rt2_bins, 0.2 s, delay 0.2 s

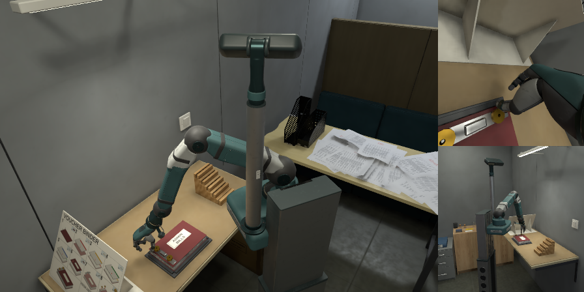R 219 544 73, -3 -7 -100, 31 95 -8, 22, tips 25 22 124, 15 75 125, 6 44 74. Base. Camera -770 537 1188, 79 -28 -54, -36 -93 -4

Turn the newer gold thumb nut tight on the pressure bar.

0 119 113 133 128 128 128 190 126 127 128 128 128 128 128 128 128 128 128 128
